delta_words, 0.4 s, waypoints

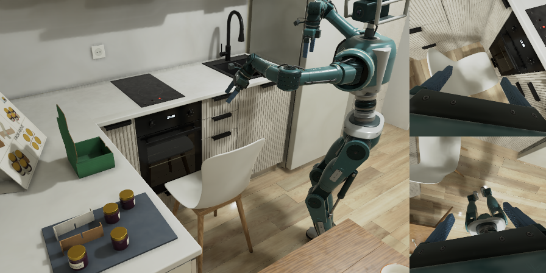R 520 494 1740, 0 100 0, 50 0 87, 110. L 113 666 1592, -56 83 0, 1 0 100, 110. Base. Camera 839, 0 49 87, 100 0 0

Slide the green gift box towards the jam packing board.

R near 1 tipaway 0 L right 0 B523559569
